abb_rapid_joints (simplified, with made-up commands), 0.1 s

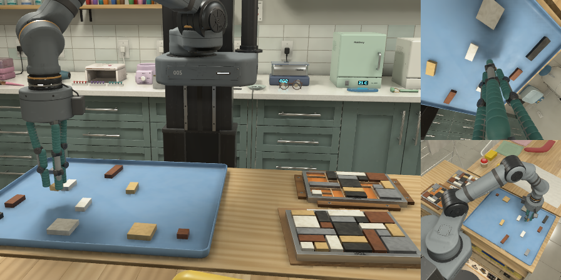R joints -20 58 56 84 -12 46 -123, 557 -213 62, 1 -1 -100, 96 -28 1, 23. Torso joints 864. Base. Camera 1324 216 406, -95 -12 -30, -12 99 0
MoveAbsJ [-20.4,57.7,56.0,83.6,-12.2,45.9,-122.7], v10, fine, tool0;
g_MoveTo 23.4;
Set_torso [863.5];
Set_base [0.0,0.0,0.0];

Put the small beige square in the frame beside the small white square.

MoveAbsJ [-26.7,60.2,51.6,90.4,-12.2,43.8,-118.3], v300, fine, tool0;
g_MoveTo 0.0;
Set_base [0.0,0.2,0.0];
